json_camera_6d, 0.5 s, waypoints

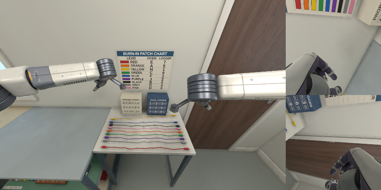R 290 47 434, 71 59 39, 1 -56 83, 7, tips 15 31 124, 16 62 125, 6 44 74, -10 40 67, -22 39 60. L -274 -42 562, -71 57 41, -2 56 -83, 7, tips 15 -31 124, 15 -61 125, 6 -44 75, -10 -40 66, -21 -39 59. Base. Head 0 34. Camera 682, 0 -83 -56
{"right": {"position": [0.290, 0.047, 0.434], "rotation": [-0.705, 0.583, 0.404, 0.009, -0.562, 0.827], "gripper": 0.007, "thumb": [0.015, 0.031, 0.124], "index": [0.016, 0.062, 0.125], "middle": [0.006, 0.044, 0.074], "ring": [-0.010, 0.040, 0.067], "little": [-0.022, 0.039, 0.060]}, "left": {"position": [-0.274, -0.042, 0.562], "rotation": [0.704, 0.595, 0.387, -0.021, 0.563, -0.826], "gripper": 0.007, "thumb": [0.015, -0.031, 0.124], "index": [0.015, -0.061, 0.125], "middle": [0.006, -0.044, 0.075], "ring": [-0.010, -0.040, 0.066], "little": [-0.021, -0.039, 0.059]}, "base": [0.000, 0.000, 0.000], "head": [0.001, 0.599]}

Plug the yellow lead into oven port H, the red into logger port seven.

{"right": {"position": [0.290, 0.154, 0.507], "rotation": [-0.706, 0.583, 0.403, 0.009, -0.562, 0.827], "gripper": 0.007, "thumb": [0.015, 0.032, 0.125], "index": [0.015, 0.063, 0.126], "middle": [0.006, 0.043, 0.074], "ring": [-0.010, 0.040, 0.067], "little": [-0.021, 0.039, 0.060]}, "left": {"position": [-0.274, 0.064, 0.635], "rotation": [0.704, 0.595, 0.387, -0.021, 0.563, -0.826], "gripper": 0.007, "thumb": [0.015, -0.031, 0.124], "index": [0.015, -0.062, 0.125], "middle": [0.006, -0.044, 0.075], "ring": [-0.010, -0.040, 0.067], "little": [-0.021, -0.039, 0.060]}, "base": [0.000, 0.000, 0.000], "head": [-0.001, 0.600]}
